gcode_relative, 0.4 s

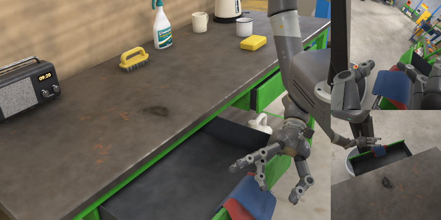R 60 206 833, -77 45 -45, 26 87 42, 60, tips 0 -43 176, 30 125 157, 0 40 178, -30 125 157. Camera -598 470 1491, 86 1 -50, -5 -99 -10

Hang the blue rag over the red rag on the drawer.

G91 G1 X0.4 Y-0.5 Z3.6 A0.0 B0.0 C0.0 S60.3
